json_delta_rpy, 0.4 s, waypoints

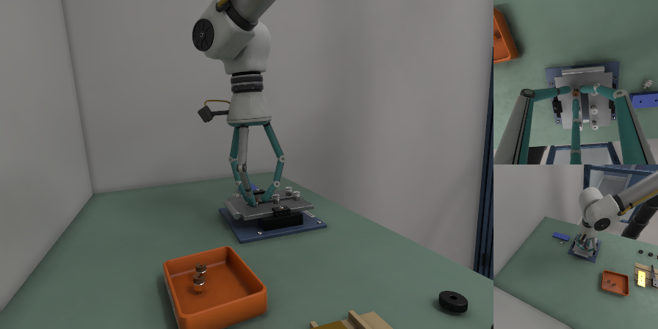R 518 -388 936, -1 0 -100, -63 -78 0, 24, tips 0 -19 199, 16 9 199, -16 9 199. Base. Camera 723 139 1111, -34 -92 -19, -93 35 -6

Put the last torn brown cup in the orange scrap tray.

{"arm": {"position": {"x": 0.5, "y": 0.5, "z": -1.2}, "rotation": {"roll": 0.0, "pitch": -0.7, "yaw": 0.1}, "grip": 0.10, "thumb": {"thumb_x": 0.0, "thumb_y": 4.0, "thumb_z": 0.0}, "index": {"index_x": -3.0, "index_y": -2.0, "index_z": 0.0}, "middle": {"middle_x": 4.0, "middle_y": -2.0, "middle_z": 0.0}}, "base": {"forward": 0.0, "left": -0.1, "turn_left": 0.0}}
